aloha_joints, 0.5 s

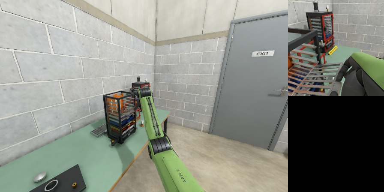R joints 72 21 68 -93 55, 733 -372 1019, 48 26 -84, 49 -87 1, 14, tips 18 26 107, 18 66 108, 6 44 63, -10 37 59. Torso joints 498. Base. Head -32 15. Camera 129 -50 1303, 82 -51 -26, -53 -85 0
[1.258, 0.361, 1.186, -1.620, 0.960, 0.15, 0.018, 0.026, 0.107, 0.018, 0.066, 0.108, 0.006, 0.044, 0.063, -0.010, 0.037, 0.059, 0.498, 0.000, 0.000, 0.000, -0.562, 0.264]

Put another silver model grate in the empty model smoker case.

[1.203, 0.334, 1.141, -1.499, 1.007, 0.00, 0.019, 0.042, 0.099, 0.021, 0.049, 0.099, 0.006, 0.044, 0.063, -0.010, 0.037, 0.059, 0.498, 0.000, 0.000, 0.000, -0.562, 0.267]
